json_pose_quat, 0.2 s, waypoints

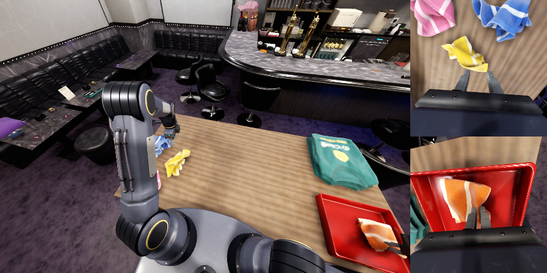R 260 -750 62, 24 0 -97, -97 -1 -24, 8. L 491 319 193, 0 0 -100, 98 19 0, 40. Base. Camera 47 17 820, 63 16 -76, 25 -97 0
{"right": {"position": [0.260, -0.750, 0.062], "rotation": [0.084, -0.705, 0.699, -0.086], "gripper": 0.008}, "left": {"position": [0.491, 0.319, 0.193], "rotation": [0.000, -0.637, -0.771, 0.002], "gripper": 0.040}, "base": [0.000, 0.000, 0.000]}

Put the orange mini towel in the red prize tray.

{"right": {"position": [0.267, -0.745, 0.081], "rotation": [0.095, -0.704, 0.698, -0.092], "gripper": 0.006}, "left": {"rotation": [0.000, -0.637, -0.771, 0.003]}}
